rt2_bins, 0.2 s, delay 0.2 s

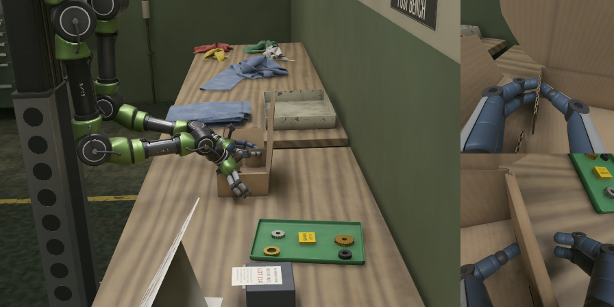R 550 -119 16, 58 -38 -72, -25 -92 29, 46, tips 0 -32 130, 12 31 131, -12 31 131. L 576 148 62, 94 14 -30, 14 -99 -2, 0, tips 0 10 146, 12 -5 138, -12 -5 138. Base. Camera 572 -1882 819, -4 94 -35, 100 3 -5

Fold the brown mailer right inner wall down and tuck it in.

0 130 129 126 135 128 132 156 128 128 128 128 128 128 128 128 128 128 128 128 128 128 128 255 128 128 128 128 128 128 128 128 128 128 128 128
